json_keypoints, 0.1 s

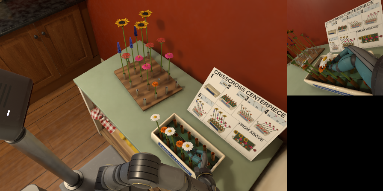R 405 -119 154, -1 92 -40, 100 -3 -9, 0, tips 12 30 105, 14 44 106, 5 36 58. Base. Camera 47 -222 1017, 38 44 -81, 75 -66 -1
{"arm": {"points": [406.3, -229.0, 202.1, 394.9, -118.9, 154.7, 414.8, -119.4, 152.9], "thumb": [12.4, 30.2, 105.1], "index": [13.8, 43.9, 105.7], "middle": [5.5, 36.4, 57.9]}, "base": [0.0, 0.0, 0.000]}

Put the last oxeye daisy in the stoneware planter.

{"arm": {"points": [406.2, -229.4, 200.8, 394.9, -119.3, 153.2, 414.8, -119.9, 151.4], "thumb": [13.5, 38.2, 102.8], "index": [14.1, 39.9, 104.3], "middle": [5.5, 36.4, 57.8]}, "base": [0.0, -0.1, 0.000]}
